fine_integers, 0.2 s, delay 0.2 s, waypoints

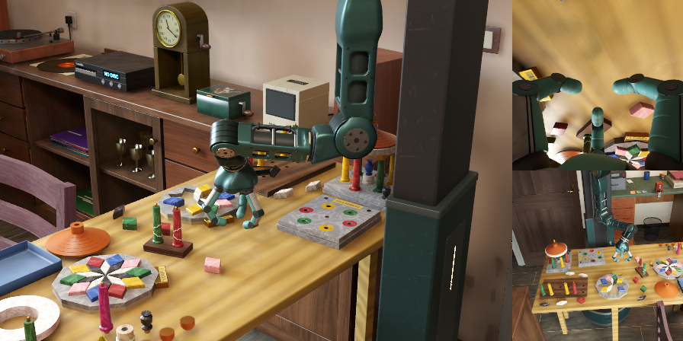R 302 79 890, 0 -1 -100, -32 95 -1, 47, tips 0 -32 137, 28 16 136, -27 16 136. Base. Camera -544 1320 1615, 50 -78 -37, -84 -54 0
30222,7908,89050,-5027,30992,-130,4741,0,-3243,13652,2762,1595,13630,-2745,1585,13639,0,0,0

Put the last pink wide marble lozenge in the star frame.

28218,17600,88520,-8641,30159,47,4732,0,-3237,13653,2754,1628,13622,-2738,1619,13631,-15,0,-2
